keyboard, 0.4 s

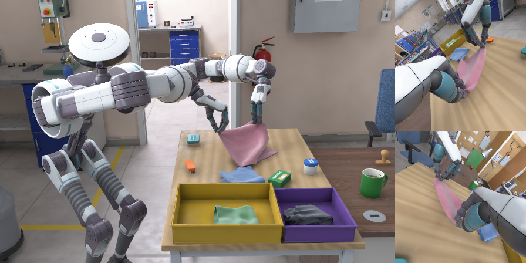R 74 626 1609, 8 100 -2, 97 -8 -23, 0, tips 21 50 153, 31 64 155, 6 63 154. L 260 631 1713, -1 100 -7, 23 7 97, 0, tips 23 -41 155, 31 -62 155, 6 -62 153. Base. Camera 757, -1 37 93, 100 3 0

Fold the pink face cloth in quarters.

R> a7 s2 q2 L> a11 r1 w5 q2 x1
